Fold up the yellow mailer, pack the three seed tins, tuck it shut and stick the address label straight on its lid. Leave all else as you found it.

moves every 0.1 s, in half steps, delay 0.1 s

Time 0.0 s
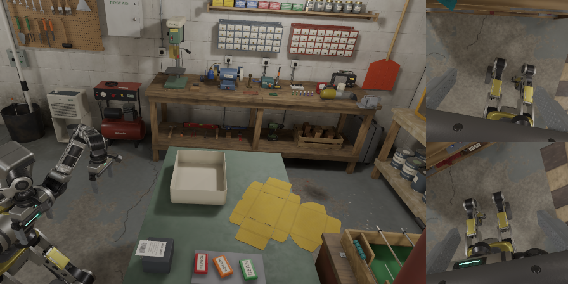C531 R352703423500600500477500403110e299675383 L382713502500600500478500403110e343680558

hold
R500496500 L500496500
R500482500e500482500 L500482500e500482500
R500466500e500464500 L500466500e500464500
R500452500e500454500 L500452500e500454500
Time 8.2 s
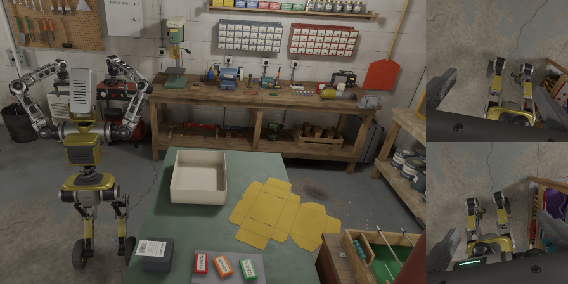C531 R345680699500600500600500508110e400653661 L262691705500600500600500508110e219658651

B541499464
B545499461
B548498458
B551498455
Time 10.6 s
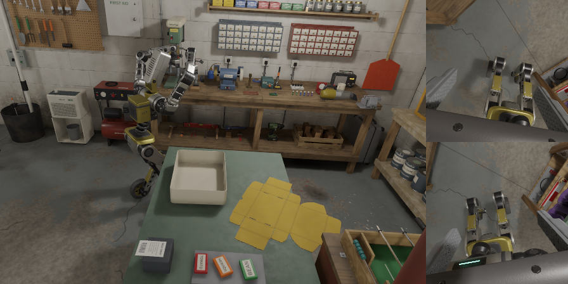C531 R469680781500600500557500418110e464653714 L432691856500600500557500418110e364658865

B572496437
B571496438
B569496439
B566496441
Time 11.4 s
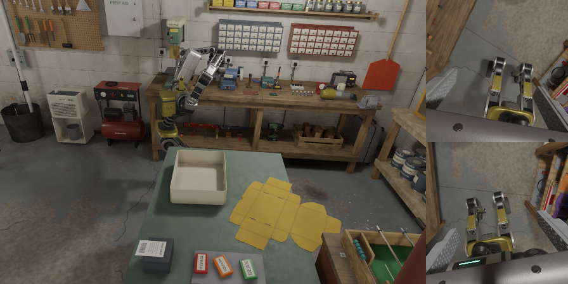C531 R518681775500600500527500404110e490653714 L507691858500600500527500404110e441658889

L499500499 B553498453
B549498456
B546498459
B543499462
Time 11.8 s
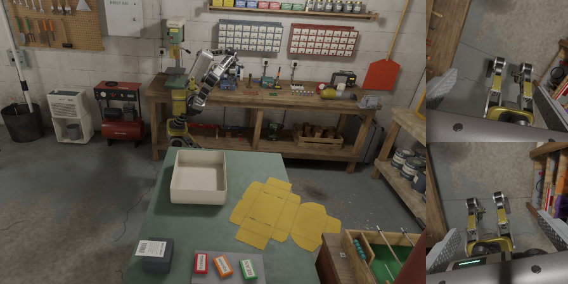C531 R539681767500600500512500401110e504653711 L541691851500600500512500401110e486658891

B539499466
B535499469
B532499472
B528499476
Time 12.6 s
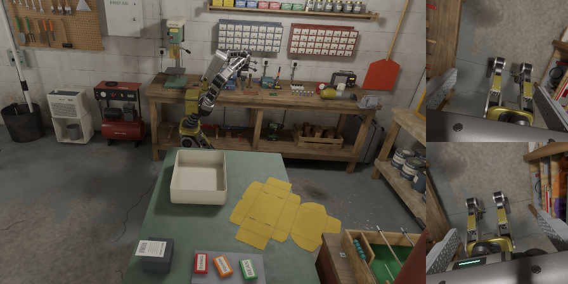C531 R558681757500600500497500400110e514653707 L572691840500600500498500400110e522658888

B506500494
B503500497
B506500499
B513500498
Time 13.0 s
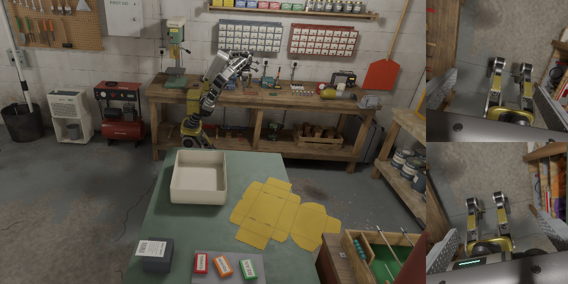C531 R560680756500600500496500400110e517653706 L575691839500600500496500400110e527658887

B523500496
B532500495
B541500494
B548499492
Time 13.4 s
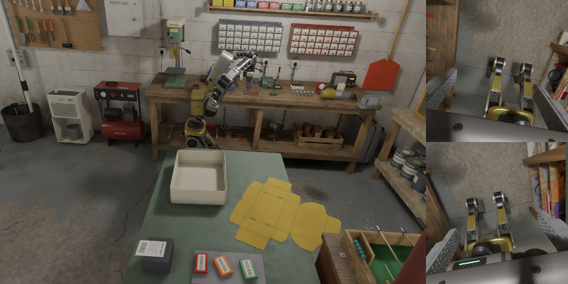C531 R572680754500600500495500400110e528653705 L588691837500600500495500400110e541658886

B554499491
B559499490
B563500490
B567500489
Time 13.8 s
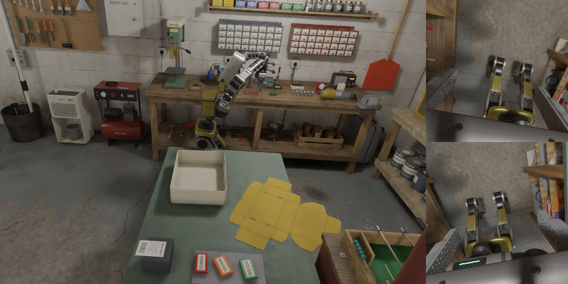C531 R596681750500600500492500400110e550653702 L615691832500600500492500400110e569658883

B569499488
B571499488
B571499488
B570499488
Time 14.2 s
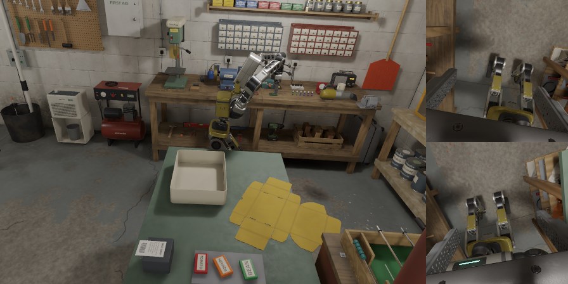C531 R625681745500600500488500401110e577653699 L646691826500600500488500401110e602658878

B568499489
B565500489
B561500490
B555500491
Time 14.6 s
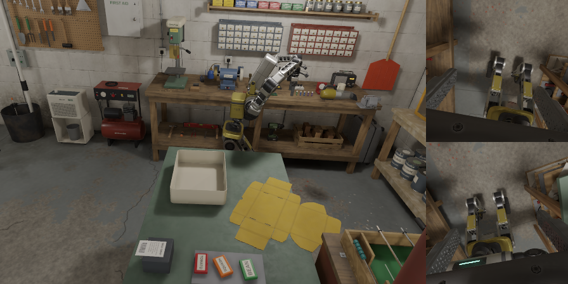C531 R649681739500600500485500401110e596653695 L672691820500600500485500401110e626658874

B549499492
B542499493
B535500494
B527500495
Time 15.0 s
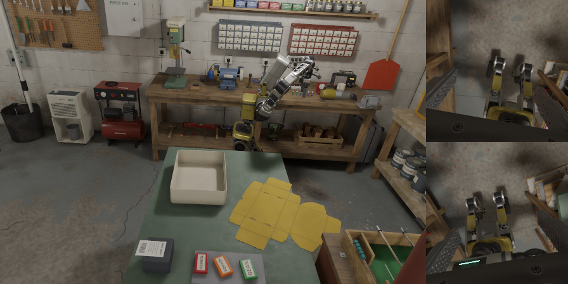C531 R669681734499600500483500401110e619653691 L695691814500600500483500401110e653658869

B518500497
B509500499
hold
hold
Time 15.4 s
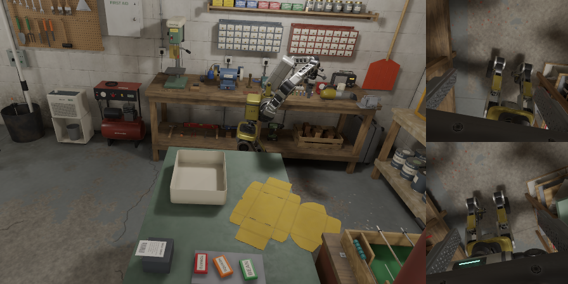C531 R674681733500600500482500402110e623653690 L700691813500600500482500402110e659658867

hold
hold
hold
B500500499
B500500495
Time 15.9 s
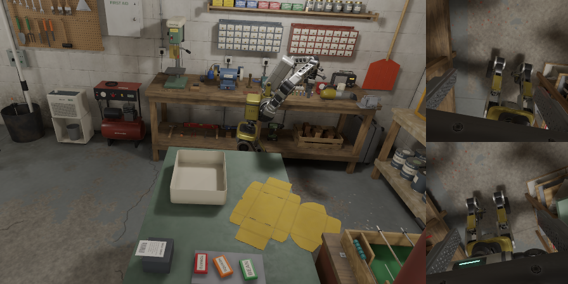C531 R673681733500600500482500402110e623653690 L700691813500600500482500402110e658658868

B501500489
B502500484
B502500479
B502500473
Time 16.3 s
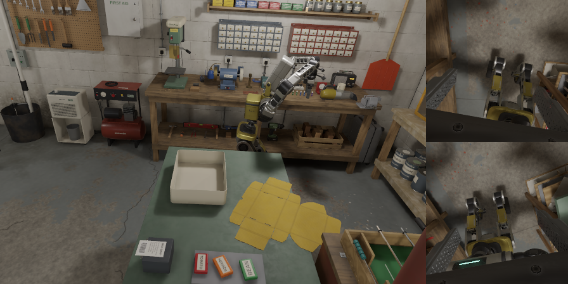C531 R672681730500600500478500402110e619653689 L701691808500600500478500402110e663658865

B502500468
R499500499 L500500497 B503500463
B503500458
B504500453
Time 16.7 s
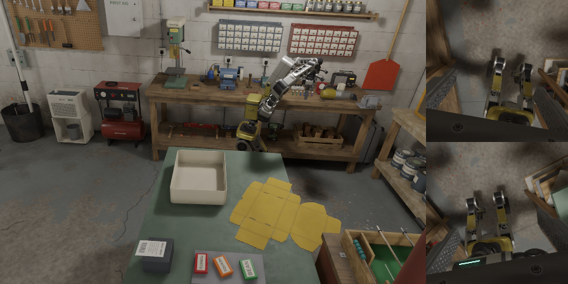C531 R667681722500600500467500405110e610653687 L705691797500600500468500405110e672658858

B504500449
B504500445
B505499441
B505499437
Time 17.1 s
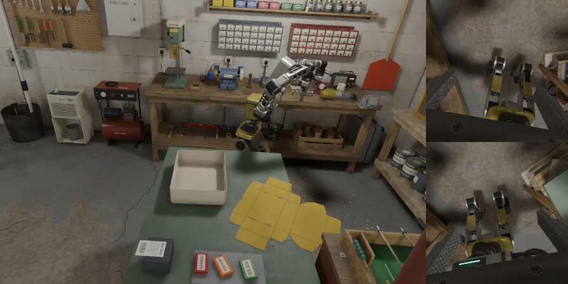C531 R659681714500600500455500411110e600653687 L707691782500600500455500411110e682658849

B505500433
B505500430
B506500427
B506499424
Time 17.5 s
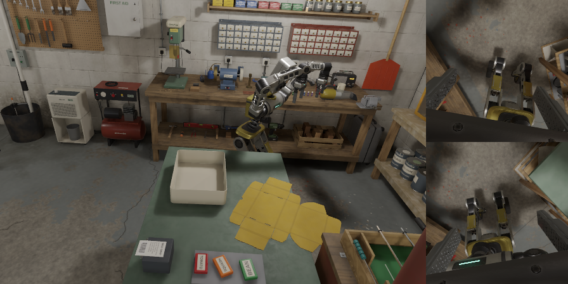C531 R645681702500600500435500424110e579653690 L707691758500600500436500424110e699658826

B506499421
L499500499 B506500419
B507500417
R500500500 B507500415
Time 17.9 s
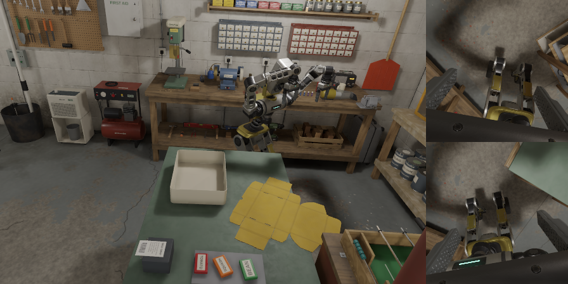C531 R627681694500600500419500441110e560653698 L701691733500600500419500441110e709658801

B507499414
B506499414
B507499413
B507500412
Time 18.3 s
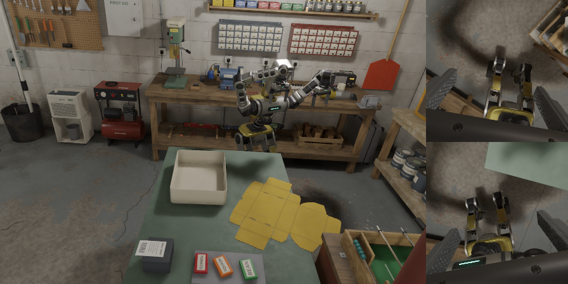C531 R606681690500600500407500464110e543653710 L688691708500600500407500464110e713658772

B507500412
B506499413
B507499414
B507499414
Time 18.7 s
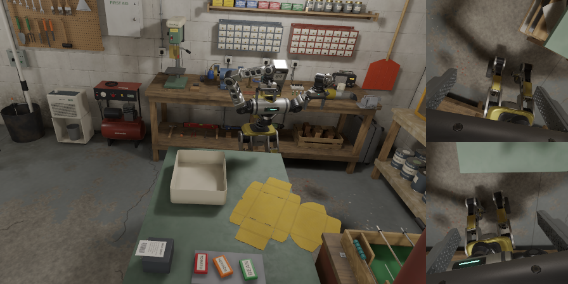C531 R588681691500600500401500486110e532653723 L671691690500600500401500486110e712658750

B507500416
B506500418
B506500420
B506499422
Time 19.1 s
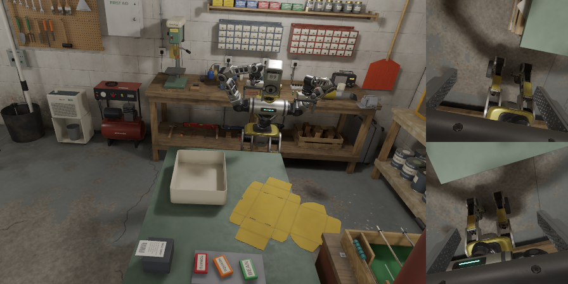C531 R566681698500600500401500514110e521653747 L646691674500600500401500514110e700658717

B506499424
B506500427
B505500431
B505500434
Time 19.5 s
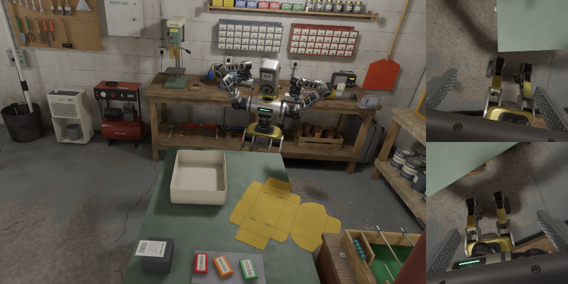C531 R551681707500600500407500536110e518653765 L624691667500600500406500535110e686658697

B505499438
B505500442
L501500499 B504500446
B504500450
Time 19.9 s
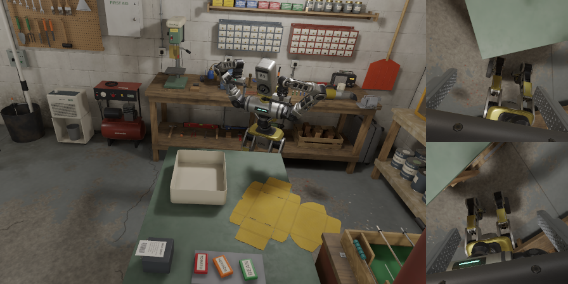C531 R541681716500600500413500550110e518653776 L607691664500600500413500550110e675658686

B503499455
L500500500 B503500460
B503500464
R501500499 B503500469
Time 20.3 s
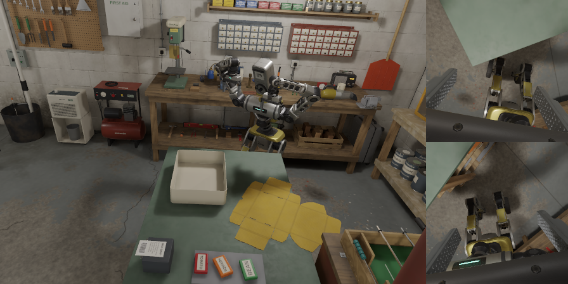C531 R534681725500600500421500562110e520653790 L592691665500600500421500562110e660658675

B502500475
B501500480
L503500500 B501500485
R501500499 B501500491
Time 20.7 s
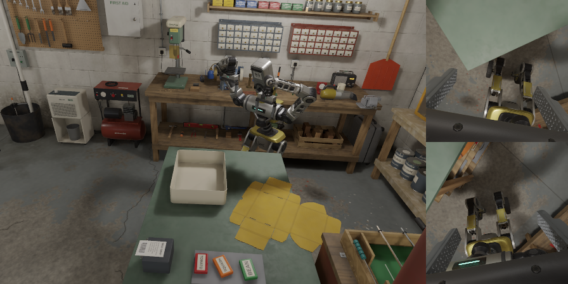C531 R532681729500600500425500566110e521653794 L586691665500600500425500566110e655658672

hold
hold
hold
hold
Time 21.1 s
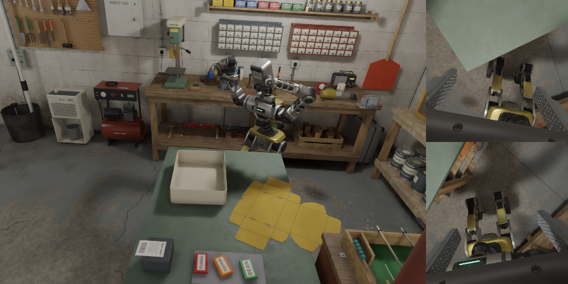C531 R531681729500600500426500567110e521653795 L585691665500600500426500567110e654658671

hold
L516512479493506496460e509516483
L532526458485512493460e520528472
L545538440480516491460e533530474
L552542430476518490461e541528482
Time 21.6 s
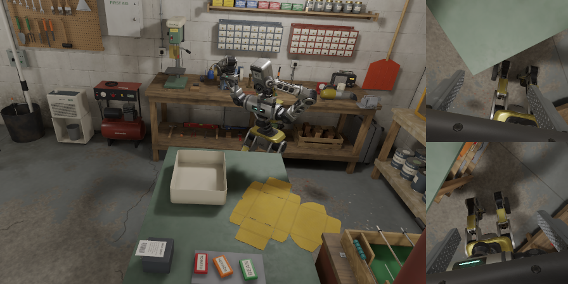C531 R531681729500600500426500567110e521653795 L590695659503600493430507571069e658663667

L558546422472520488500e546534484
L561546419471522487500e551540484
L562548418471522487500e550552477
L561548416471522487500e550562474
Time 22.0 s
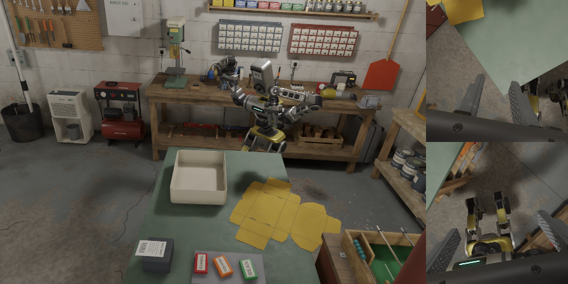C531 R531681729500600500426500567110e521653795 L602704642509596472443528577036e668672663

L561548416471522487500e551568478
L561546416469522485500e554576481
L559546417469522485500e554582487
L559546417471522487500e554592492
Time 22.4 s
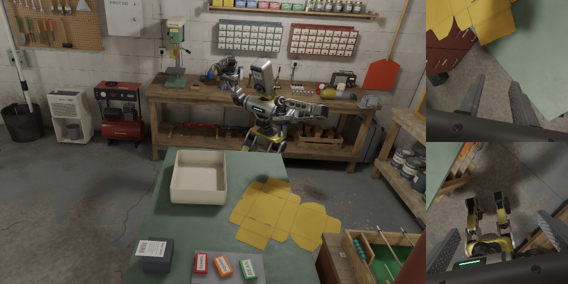C531 R531681729500600500426500567110e521653795 L615715624511586450459550577036e680688658

L559546417471522487500
L561546416468522487500
L558544416468522487500
L558544416469522485500
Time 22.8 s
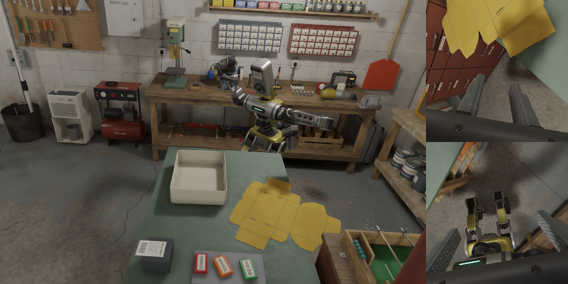C531 R531681729500600500426500567110e521653795 L626724609509574433475567570036e689703659

L558546419471522487500
L558544419469522488500
L558542419468522487500e537560550
L556544417469522485500e532544547
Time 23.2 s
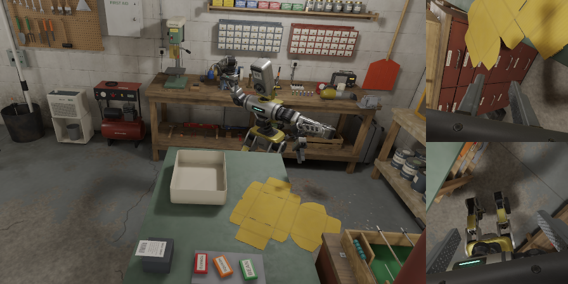C531 R531681729500600500426500567110e521653795 L639734589502554416494584554036e700724670

L555544419469522488500e523526539
L551546420470520490500e518508527
L541550424472516494500e506488506
L528554431473512498500e493476484
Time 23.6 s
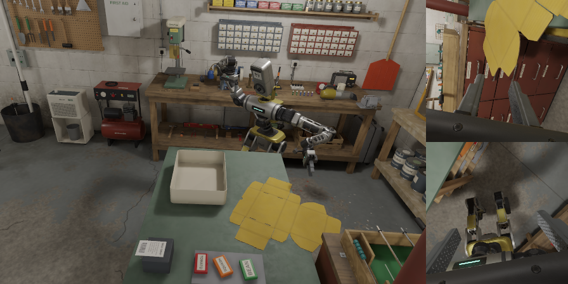C531 R531681729500600500426500567110e521653795 L650744572493535407509594534036e704727675

L514558439477508502500e481474469
L504562443482506504500e467474454
L498558449484502507500
L496554453484500507500
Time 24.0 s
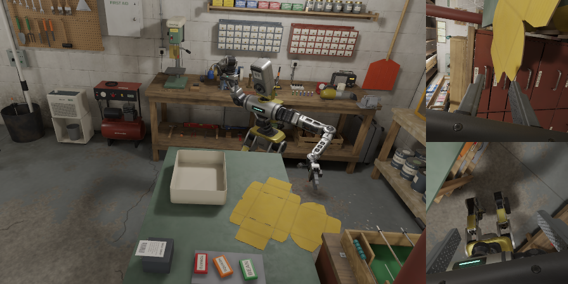C531 R531681729500600500426500567110e521653795 L653757559487520403510598519036e698721667

L494542453486500508500e430468431
Re501502499 L491536450490502507500e433494442
L491524450e441510457
Re501498499 L492514455499500501500e452514468
